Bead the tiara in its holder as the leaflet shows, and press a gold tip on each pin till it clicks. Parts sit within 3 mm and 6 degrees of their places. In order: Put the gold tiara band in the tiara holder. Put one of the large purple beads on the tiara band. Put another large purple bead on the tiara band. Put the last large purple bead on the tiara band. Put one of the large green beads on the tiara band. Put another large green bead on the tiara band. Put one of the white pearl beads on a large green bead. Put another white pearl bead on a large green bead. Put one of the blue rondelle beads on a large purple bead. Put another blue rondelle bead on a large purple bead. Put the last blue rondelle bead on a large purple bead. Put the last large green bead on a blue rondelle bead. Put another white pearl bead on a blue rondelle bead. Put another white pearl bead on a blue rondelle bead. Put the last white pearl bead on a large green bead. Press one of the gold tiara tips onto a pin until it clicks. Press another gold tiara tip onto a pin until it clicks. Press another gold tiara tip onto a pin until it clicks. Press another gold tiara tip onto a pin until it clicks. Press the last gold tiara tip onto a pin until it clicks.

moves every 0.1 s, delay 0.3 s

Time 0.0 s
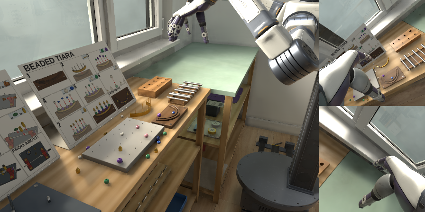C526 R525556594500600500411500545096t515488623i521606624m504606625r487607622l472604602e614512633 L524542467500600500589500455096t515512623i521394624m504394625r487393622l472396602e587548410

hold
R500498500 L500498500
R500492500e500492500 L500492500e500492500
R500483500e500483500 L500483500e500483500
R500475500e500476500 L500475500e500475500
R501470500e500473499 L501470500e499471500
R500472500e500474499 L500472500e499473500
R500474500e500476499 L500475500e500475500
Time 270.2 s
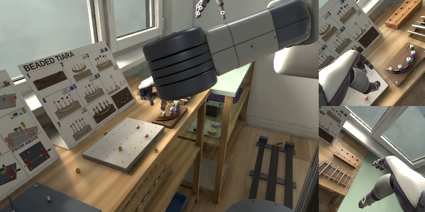C526 R555531537500600500411500545096t515488623i521606624m504606625r487607622l472604602e648503566 L493595443507599507572500430022t515480625i515429626m507456574r490460566l479461560e506528340

L467505466500498500500t500499500i500502500m499500500r501500500l500501500
L467504466500497500500t500494499i500504499m499500499r500500499l500500499
L467505465t500492499i500505499m500500497r500500497l501500497
L468505466500498500500t500501500i500499500m500500501r500500501l501500500
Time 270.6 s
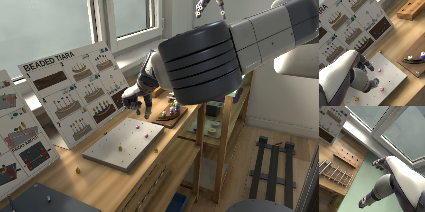C526 R555531537500600500411500545096t515488623i521606624m504606625r487607622l472604602e648503566 L479597428507599508574500432010t515472623i516438624m507456573r490460565l479461559e514524329

L468505466500498500500t500499500i500502500m500500501r500500501e507492491
L468504466500497500500t499504501i499495501m500500502r500500502l500500502
L467504466m500500501
L468505466500498500500t500502501
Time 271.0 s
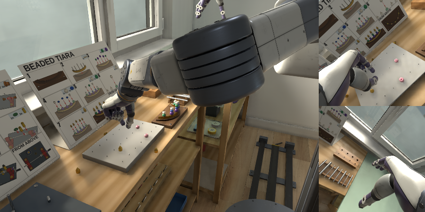C526 R555531537500600500411500545096t515488623i521606624m504606625r487607622l472604602e648503566 L468598416507599508575500434003t515467623i516441624m506456572r490460564l479461557e517523326

L468505466500498501500
L468505465500497501500
L468506465
L471511469500498500500
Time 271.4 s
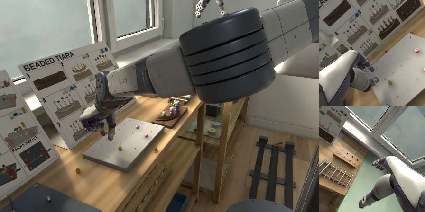C526 R555531537500600500411500545096t515488623i521606624m504606625r487607622l472604602e648503566 L456600404507599508577500437009t515470624i515437625m506456574r490460566l479461559e518521324

L474516473499498500500
L483519483
L492518491
L498511498
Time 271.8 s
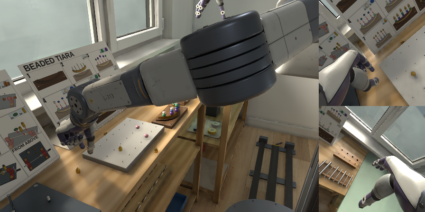C526 R555531537500600500411500545096t515488623i521606624m504606625r487607622l472604602e648503566 L443604389506599509579500439009t515471624i515437625m506456574r490460566l479461559e517523325

hold
L499500500
hold
hold
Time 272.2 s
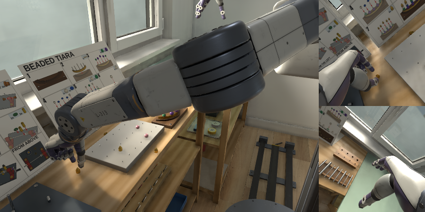C526 R555531537500600500411500545096t515488623i521606624m504606625r487607622l472604602e648503566 L439609386507599508580500440009t515471624i515437625m506456574r490460566l479461559e516525326

L500504500
L500508499
L500512499
L499513499e496503505
L499513500
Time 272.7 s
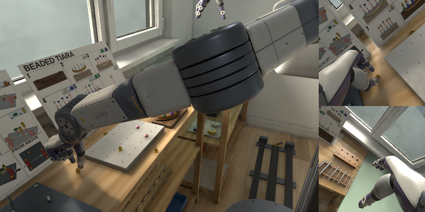C526 R555531537500600500411500545096t515488623i521606624m504606625r487607622l472604602e648503566 L439611386506599508580500440009t515471624i515437625m506456574r490460566l479461559e516526327

L499511500
hold
L500502500
hold
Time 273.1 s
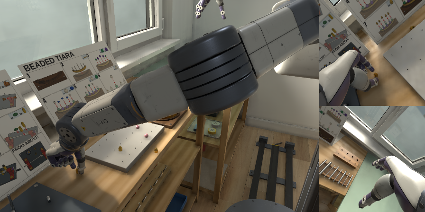C526 R555531537500600500411500545096t515488623i521606624m504606625r487607622l472604602e648503566 L439615386506599508580500440009t515471624i515437625m506456574r490460566l479461559e515527329

Lt500494500i500503501
L500501500
Lt500494500i501504500
Lt500495500i501507500
Lt500495500i501507500
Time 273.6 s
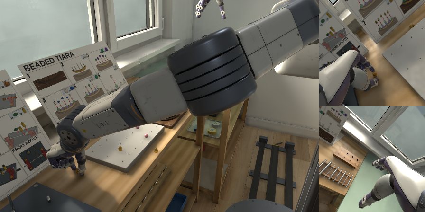C526 R555531537500600500411500545096t515488623i521606624m504606625r487607622l472604602e648503566 L439616386506599508580500440007t515469625i515438626m506456574r490460566l479461559e515527329

Lt500499499i500503499
Lt500497499i500504498m500500498r500500499l500500499
Lm500500497r500500498l500500498
Lt500496499r500500497
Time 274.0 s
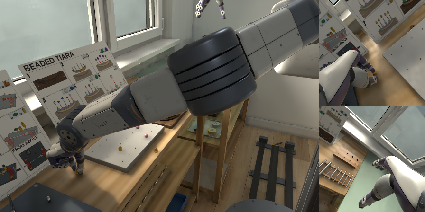C526 R555531537500600500411500545096t515488623i521606624m504606625r487607622l472604602e648503566 L439616386506599508580500440001t515465625i516441627m506456574r490460566l479461559e515527329

Lm500500498l500499498
hold
hold
L500500499
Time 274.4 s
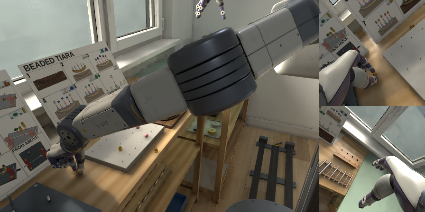C526 R555531537500600500411500545096t515488623i521606624m504606625r487607622l472604602e648503566 L439616386506599508580500440001t515464625i516441626m506456571r490460563l478460557e515527329

L500498499
L500497500
L500495501
L500495500
L500495500
hold
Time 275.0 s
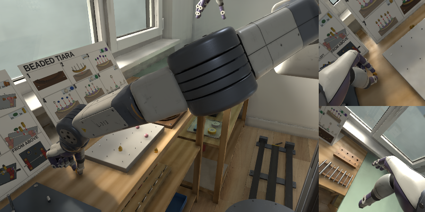C526 R555531537500600500411500545096t515488623i521606624m504606625r487607622l472604602e648503566 L439615386506599508580500440001t515464625i516441626m506456571r490460563l478460557e515527328

hold
L500500500
hold
hold
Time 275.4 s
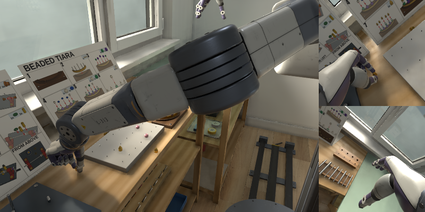C526 R555531537500600500411500545096t515488623i521606624m504606625r487607622l472604602e648503566 L439614386506599508580500440001t515464625i516441626m506456571r490460563l478460557e515526328

L500493500
L501486501
L505480506
L511480512
L517483519
L522487525500501500500
L529491532500502500500
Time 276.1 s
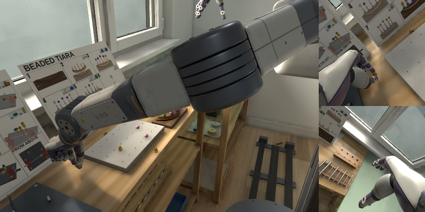C526 R555531537500600500411500545096t515488623i521606624m504606625r487607622l472604602e648503566 L440608387506599508580500440001t515464625i516441626m506456571r490460563l478460557e517523326

L534492538
L539492542501502499500e498495501
L539491544501502499500
L539491544
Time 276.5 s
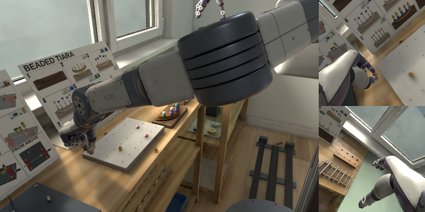C526 R555531537500600500411500545096t515488623i521606624m504606625r487607622l472604602e648503566 L449603397506600508579500439001t515464625i516441626m506456571r490460563l478460557e518522324

L539492544500501500500
L539492543500502500500
L539492543
L539492543500502499500
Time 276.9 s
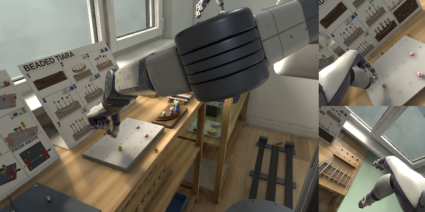C526 R555531537500600500411500545096t515488623i521606624m504606625r487607622l472604602e648503566 L462600412506599508578500437001t515464625i516441626m506456571r490460563l478460557e516521326

L539492543
L540492544500502499500e481507529
L539492543500502500500
L536493540
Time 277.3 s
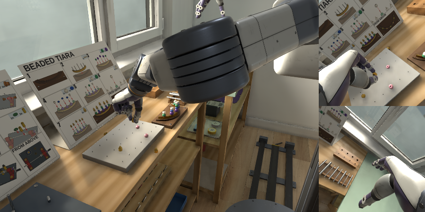C526 R555531537500600500411500545096t515488623i521606624m504606625r487607622l472604602e648503566 L477597428506599508577500436001t515464625i516441626m506456571r490460563l478460557e512524331

L533495537500502500500
L527501530
L521507523
L513513514
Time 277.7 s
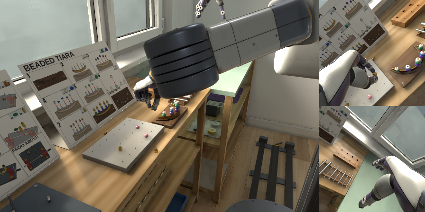C526 R555531537500600500411500545096t515488623i521606624m504606625r487607622l472604602e648503566 L494594446507599508575500434001t515464625i516441626m506456571r490460563l478460557e504529346

L507515507
L502511502
hold
hold
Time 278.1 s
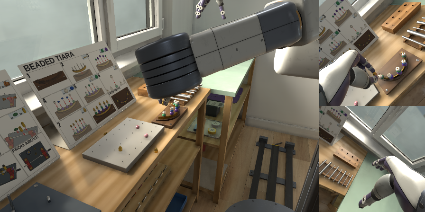C526 R555531537500600500411500545096t515488623i521606624m504606625r487607622l472604602e648503566 L501597454507599508574500433001t515464625i516441626m506456571r490460563l478460557e502534353

hold
L499503500t501496499m500500498r500499499l501500499e499498501
L499506500
L499508500r500499498
L500507500l500500499
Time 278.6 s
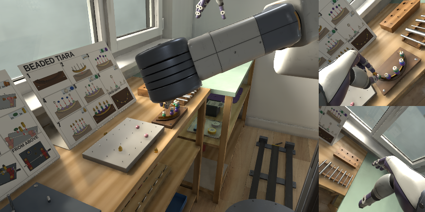C526 R555531537500600500411500545096t515488623i521606624m504606625r487607622l472604602e648503566 L502599454507599508574500433001t515464625i516441626m506456571r490460563l478460557e502534353

L500506500i501504498
L500505500
L500505500
L500505500
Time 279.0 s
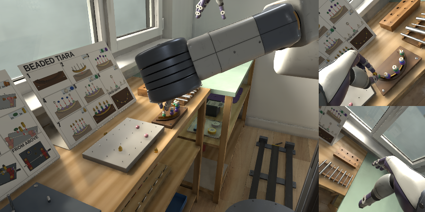C526 R555531537500600500411500545096t515488623i521606624m504606625r487607622l472604602e648503566 L501601455507599508574500433001t515464625i516441626m506456569r490459561l479460556e502535354

hold
hold
L500499500
L500497500
